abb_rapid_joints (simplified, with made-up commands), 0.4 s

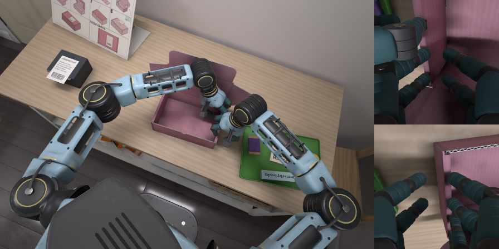R joints 90 41 -89 101 94 -83 -29, 474 -112 89, 2 15 -99, 2 99 15, 24, tips 18 -19 131, 19 21 131, -19 21 131, -19 -19 131. L joints 83 9 -80 66 92 -75 -36, 543 -70 88, 3 -40 -92, 2 92 -40, 13, tips 18 15 131, 19 -15 131, -19 -15 131, -19 15 131. Torso joints 611. Base. Camera 137 -57 862, 37 9 -92, 37 -93 6
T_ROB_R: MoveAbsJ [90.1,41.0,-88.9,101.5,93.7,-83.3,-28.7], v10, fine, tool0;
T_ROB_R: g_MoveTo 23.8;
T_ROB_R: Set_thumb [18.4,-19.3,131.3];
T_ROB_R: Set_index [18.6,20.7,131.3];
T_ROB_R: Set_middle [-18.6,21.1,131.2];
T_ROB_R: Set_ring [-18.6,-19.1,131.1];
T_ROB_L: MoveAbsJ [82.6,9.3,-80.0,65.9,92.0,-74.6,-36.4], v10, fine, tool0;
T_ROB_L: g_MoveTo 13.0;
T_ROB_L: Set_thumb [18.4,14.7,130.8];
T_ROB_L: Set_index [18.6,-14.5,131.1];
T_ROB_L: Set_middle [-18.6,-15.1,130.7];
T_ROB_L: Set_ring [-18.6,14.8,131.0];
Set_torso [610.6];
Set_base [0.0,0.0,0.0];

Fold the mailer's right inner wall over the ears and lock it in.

T_ROB_R: MoveAbsJ [89.1,40.6,-89.5,100.4,93.1,-82.8,-29.3], v20, fine, tool0;
T_ROB_R: g_MoveTo 19.5;
T_ROB_R: Set_thumb [18.4,-19.0,131.2];
T_ROB_R: Set_index [18.6,16.3,131.2];
T_ROB_R: Set_middle [-18.6,16.2,131.3];
T_ROB_R: Set_ring [-18.6,-19.5,131.3];
T_ROB_L: MoveAbsJ [82.3,8.5,-81.0,65.1,91.0,-74.5,-36.9], v20, fine, tool0;
T_ROB_L: g_MoveTo 0.3;
T_ROB_L: Set_thumb [18.4,15.5,131.6];
T_ROB_L: Set_index [18.6,5.2,124.3];
T_ROB_L: Set_middle [-18.6,-15.2,130.7];
T_ROB_L: Set_ring [-18.6,14.6,131.2];
Set_torso [609.0];
Set_base [0.0,-0.1,0.0];
